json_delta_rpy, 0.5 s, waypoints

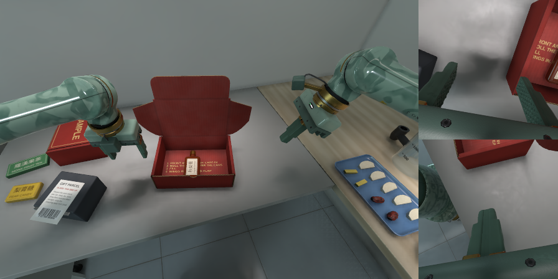R 477 -207 189, 1 42 -91, 100 2 2, 0. L 462 229 136, 10 1 -99, 6 -100 0, 78. Base. Head 0 48. Camera 147 0 547, 67 0 -74, 0 -100 0

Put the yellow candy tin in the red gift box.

{"right": {"position": {"x": 0.0, "y": -0.1, "z": 0.0}, "rotation": {"roll": -0.1, "pitch": 0.0, "yaw": 0.0}}, "left": {"position": {"x": -34.5, "y": 173.3, "z": -4.2}, "rotation": {"roll": -0.1, "pitch": 3.3, "yaw": 2.5}, "grip": 0.82}, "base": {"forward": 0.0, "left": 0.1, "turn_left": 0.0}}
